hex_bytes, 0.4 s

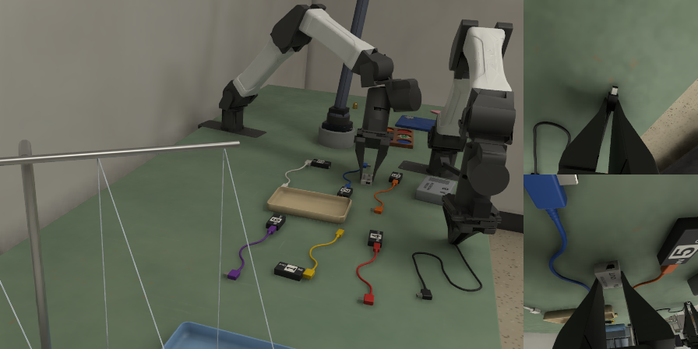R 273 472 1214, -13 86 -50, 97 2 -22, 24. L 386 475 927, 0 100 -1, 100 0 -1, 10. Camera 487, 2 37 93, 100 -6 0

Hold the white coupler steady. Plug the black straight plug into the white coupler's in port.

7F27F77997AC87180CD048437EA7AA8578387F2FE8
